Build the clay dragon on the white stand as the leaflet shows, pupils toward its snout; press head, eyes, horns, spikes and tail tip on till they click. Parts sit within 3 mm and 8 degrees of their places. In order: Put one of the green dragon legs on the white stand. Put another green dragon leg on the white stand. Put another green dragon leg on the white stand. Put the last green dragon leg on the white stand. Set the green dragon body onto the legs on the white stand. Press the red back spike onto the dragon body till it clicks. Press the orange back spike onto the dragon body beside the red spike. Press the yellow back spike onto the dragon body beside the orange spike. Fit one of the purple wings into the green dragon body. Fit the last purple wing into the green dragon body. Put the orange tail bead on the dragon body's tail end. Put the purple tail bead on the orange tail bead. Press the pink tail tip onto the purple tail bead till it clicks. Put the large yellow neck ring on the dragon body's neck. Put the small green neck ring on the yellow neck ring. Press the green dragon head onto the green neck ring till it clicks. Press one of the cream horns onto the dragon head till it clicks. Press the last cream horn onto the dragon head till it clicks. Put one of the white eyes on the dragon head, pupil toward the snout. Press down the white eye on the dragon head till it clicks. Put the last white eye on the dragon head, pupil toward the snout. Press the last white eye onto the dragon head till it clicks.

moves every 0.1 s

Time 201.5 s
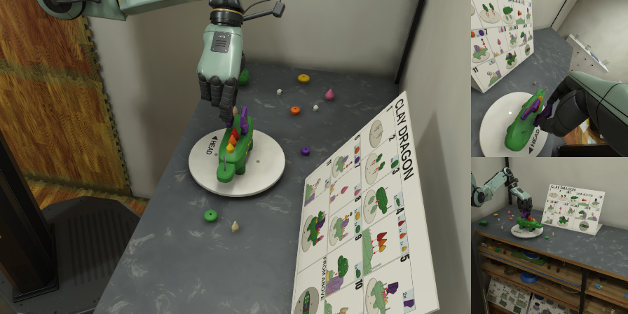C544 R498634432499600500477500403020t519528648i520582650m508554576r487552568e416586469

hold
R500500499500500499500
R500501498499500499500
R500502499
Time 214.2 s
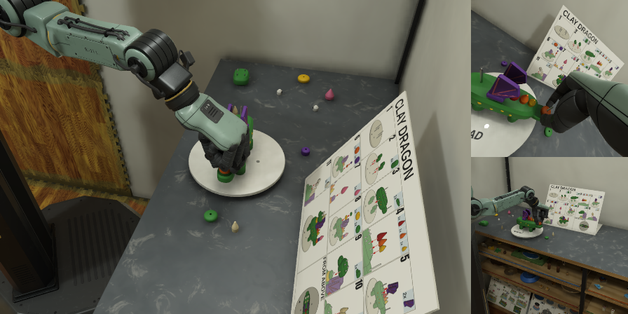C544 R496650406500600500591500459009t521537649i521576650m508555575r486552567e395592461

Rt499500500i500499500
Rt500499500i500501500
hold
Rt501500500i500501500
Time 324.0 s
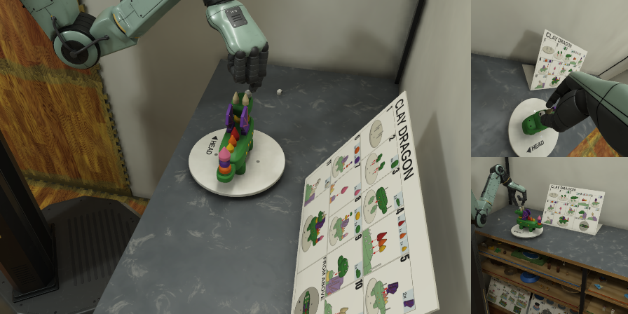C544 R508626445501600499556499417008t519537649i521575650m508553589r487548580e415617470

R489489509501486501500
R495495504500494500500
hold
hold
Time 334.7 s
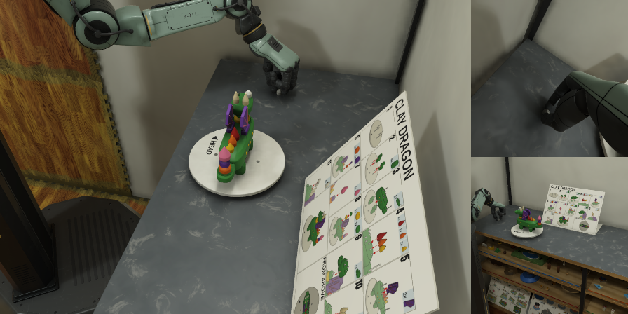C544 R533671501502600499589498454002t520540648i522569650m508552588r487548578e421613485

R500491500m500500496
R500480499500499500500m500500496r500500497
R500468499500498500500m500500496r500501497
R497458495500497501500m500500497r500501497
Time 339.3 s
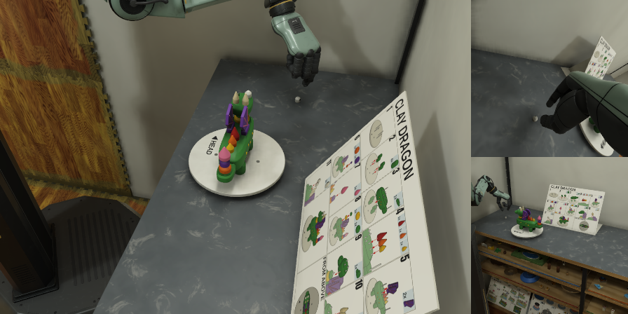C544 R545655492501600499550498414011t519535648i520578650m508553589r487549580e443598491

hold
R499506501
R500513501
R500519501500500501500
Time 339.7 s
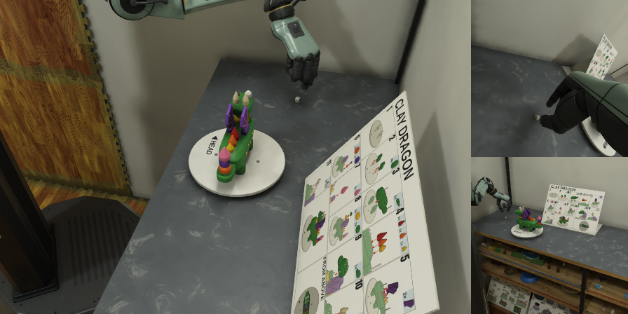C544 R545659492501600499551499414011t519535648i520578650m508553589r487549580e443598492

R500522500
R500521500
R500518500
R500514500
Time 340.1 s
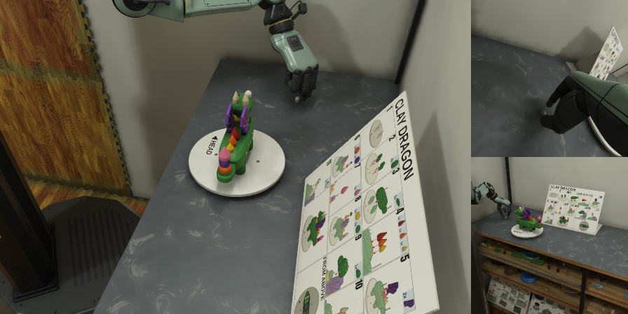C544 R545668492500600499550499414011t519535648i520578650m508553589r487549580e445596492

R500511500
R500507500
R499504500
hold
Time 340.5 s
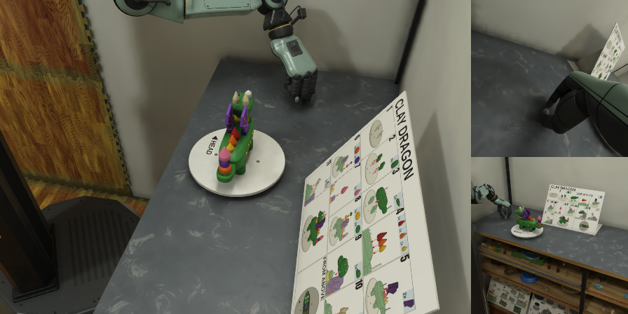C544 R545671492500600499550499414011t519535648i520578650m508553589r487549580e445596492

R500501500
hold
R500500500
Rt500501500i500499500
Rt500505500i501495500
hold
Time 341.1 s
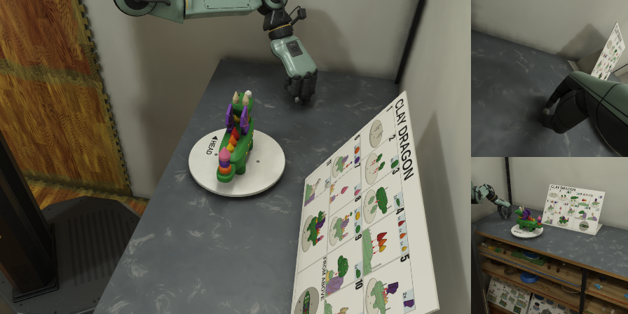C544 R545671492500600499550499414009t520537648i521576650m508553589r487549580e445596492

Rt500504500i501495500
Rt500503500i500495500
Rt500503500
Rt500499500i500499500
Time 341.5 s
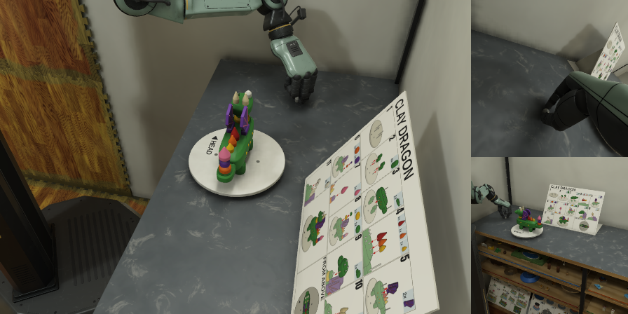C544 R545671492500600499551499414002t520540649i521571651m508553589r487549580e445596492

Rt500503499i501496499m500500499r500500499
Rt500504498i501495498m500499496r500500496
R500497500t500506499
R500491500m500500496r500500496
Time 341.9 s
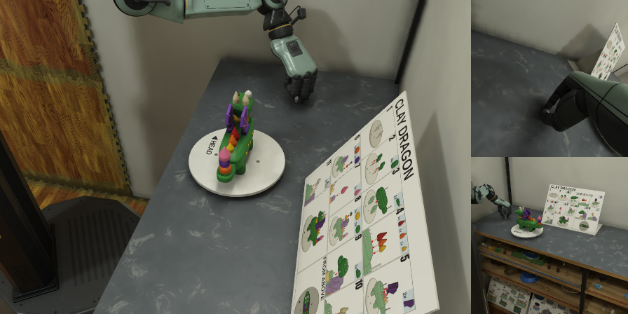C544 R545671492500600499551499414001t519541648i522569650m508552586r487549576e445596492

R500480500500498500500m500500496r500500497
R499469499500497500500m500500496r500500497
R497461496500497500500m500500497r500501497
R494457493500496500500
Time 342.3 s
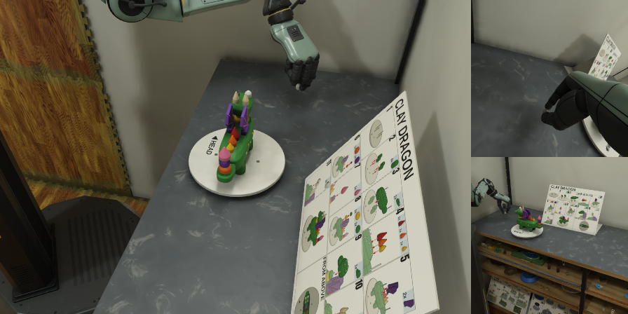C544 R544658492501600499554499416001t519541649i522570650m508552581r487549572e441599491

R490459488500494500500
R486465483500492501500
R484470480500489501500
R484477479500481501500
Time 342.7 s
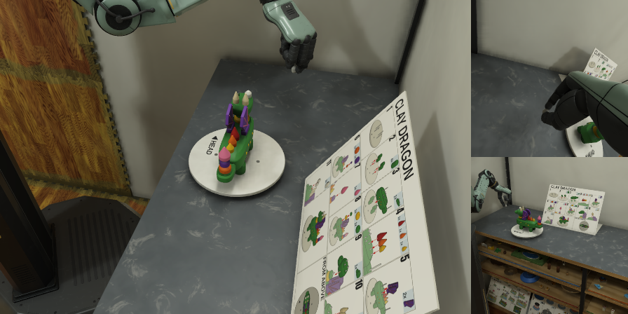C544 R538642485501600499564499423001t519541649i522570650m508553581r487550571e434606486

R483483478500474501500
R480486476500471500500
R477487471500471500500
R474487468500471500500
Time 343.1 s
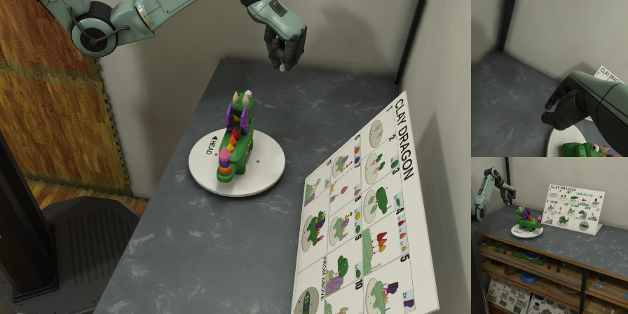C544 R529635475501600499590499456001t519541649i522570650m508553581r487550571e422614476

R472488467501470500500
R472490466501470501500
R474491468500469501500
R477493472500468501500
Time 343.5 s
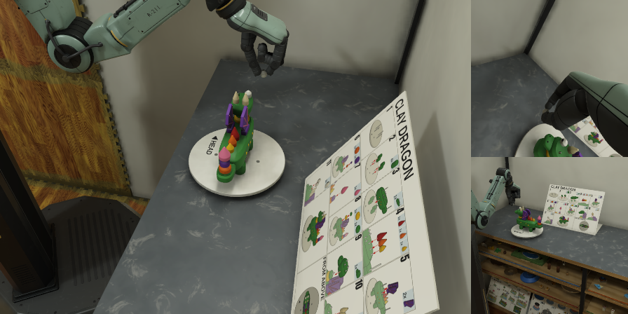C544 R517630461501600499600499502001t519541649i522570650m508553581r487550571e413617466

R478495473501470501500
R478495471501473501500
R479498473501478501500
R483502479501483501500
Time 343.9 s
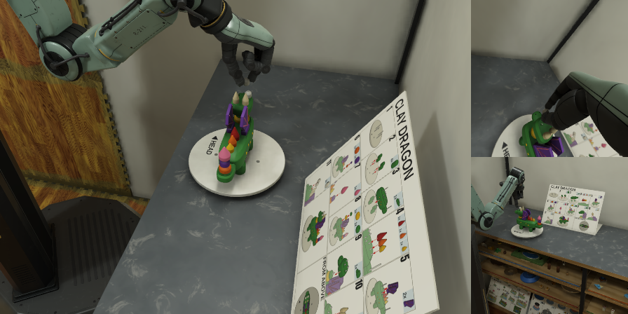C544 R507628449502600500591498542001t519541649i522570650m508553581r487550571e413617458

R490504487500490501500
R496503495
Rt501505498m500501499
R500500500
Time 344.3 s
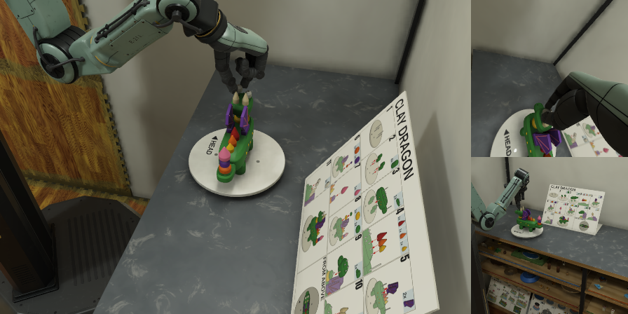C544 R504629446501600500586499550001t519541649i522570650m508553581r487550571e413616456

hold
hold
R500502500501500501500
R500504500
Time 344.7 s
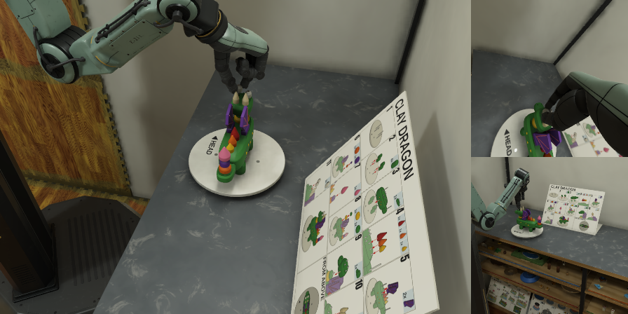C544 R504629446500600501586499550001t520542648i522570650m508554580r487550571e413616456

R499505500500500500500
R499505500
R500504500
R500503500
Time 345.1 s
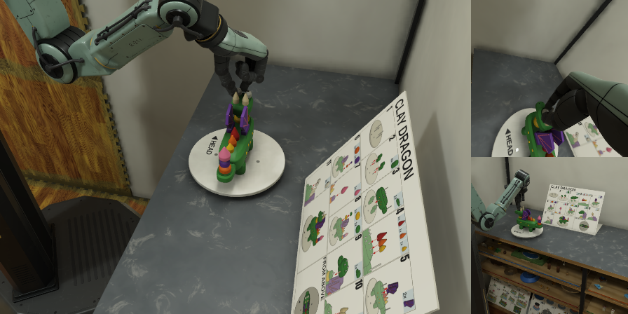C544 R504631446500600501586499550000t520542648i522570650m508554580r487550571e412617456

hold
hold
hold
Rt500501500i500498500
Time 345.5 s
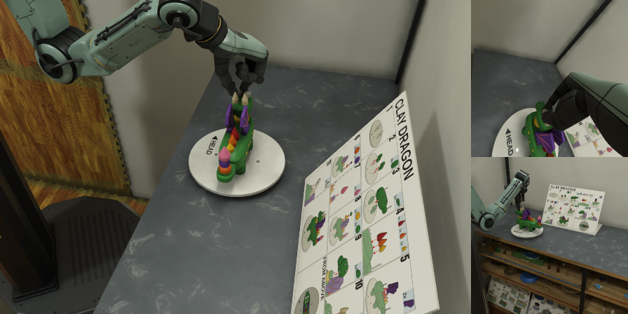C544 R504631446500600501586499550000t520543648i522569650m508554580r487550571e412617456

Rt500499500i500501500
R500500500
Rt500499500
Rt500499500i500501500
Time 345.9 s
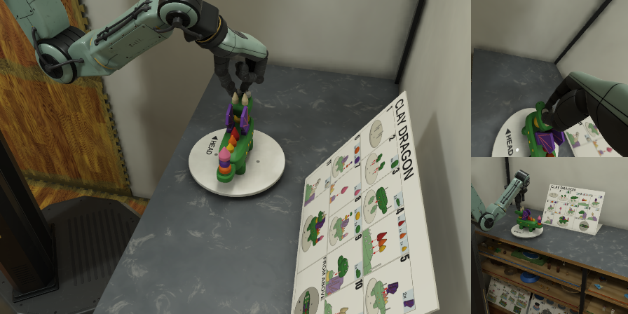C544 R504631446500600501586499550002t520541648i522571650m508553580r487550571e412617456

Rt500498500i500502500
Rt500498500
Rt500499500
hold
R500499500
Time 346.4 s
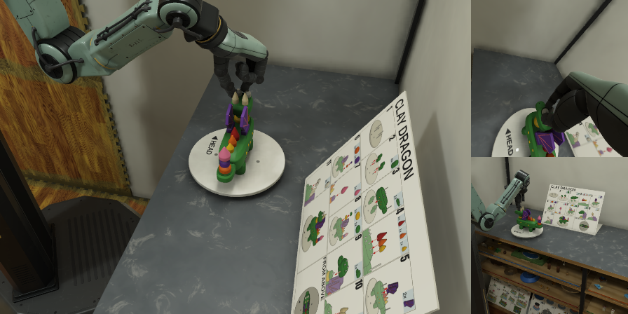C544 R504631446500600501586499550004t520540648i522572650m508553580r487550571e412617456

hold
R501499500i499501500m500500502r500499502
R500499501t500499500i499502500m500501504r500499505
R500498501t500498501m500501504r500499506
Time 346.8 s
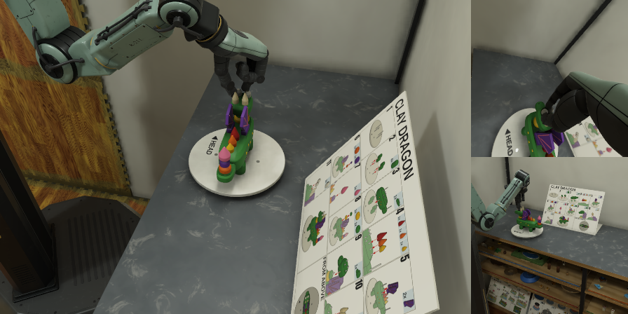C544 R504631446500600501587499550005t520539648i521573650m508554582r487549574e412617456

R500498500m500500503r500500505
R500497500i500501500m499500503r500500503
R500493500
R500489500m500500502r500500501
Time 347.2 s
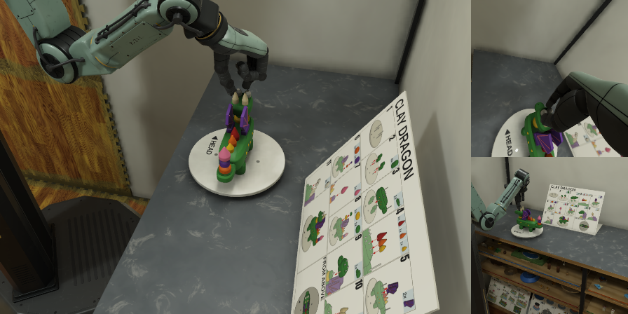C544 R504629446501600501587499550008t519538649i521575650m508554586r487548579e413616456

R499486500500503500500m500500502
R498483501500508500500
R497485501500516500500m500499502
R496493501500526501500
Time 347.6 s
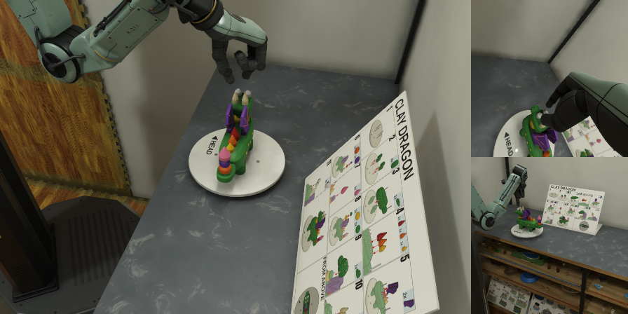C544 R503622446501600501593499538008t519538649i521575650m508554588r487549579e413616456

R495499502500531501500
R495501503499533500500
R494501502499533500500
R493501502499532501500
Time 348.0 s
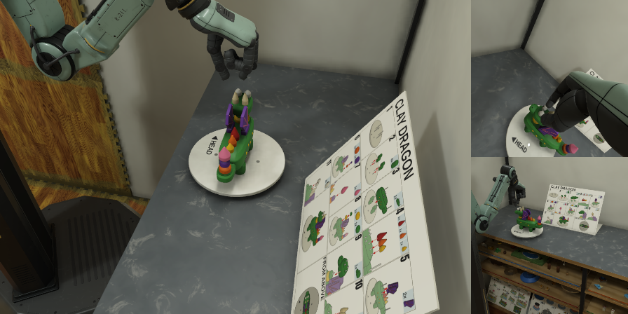C544 R501622447500600501599500489007t519538649i521575650m508553589r487549579e406619463

R495501502499527501500
R497502501499520500500
R498501500499512500500
hold
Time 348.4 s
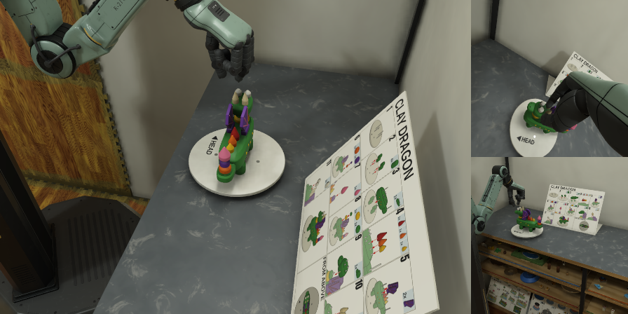C544 R499623447500600500591500458007t519538649i521575650m508553589r487549579e404620467

hold
R500500500500501500500t500501500i500501500
R502502500500509500500t500504500i500498500
R503503500500518501500t500505500i500497500
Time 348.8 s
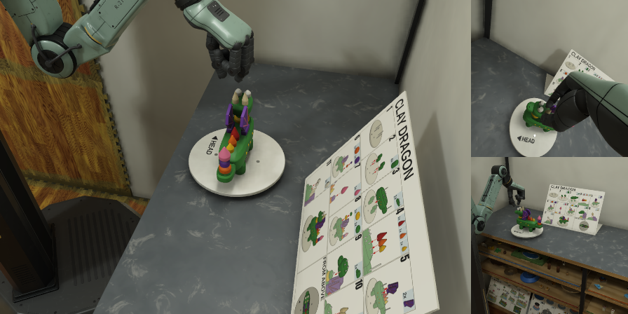C544 R499623447500600500588500452006t520539649i521575650m508553589r487549579e405620467

R505504499500527501500t500505500i500496500
R506505499500533500500t500504500i500496500
R506506499499536500500i501496500
R506505498499535500500i501496500
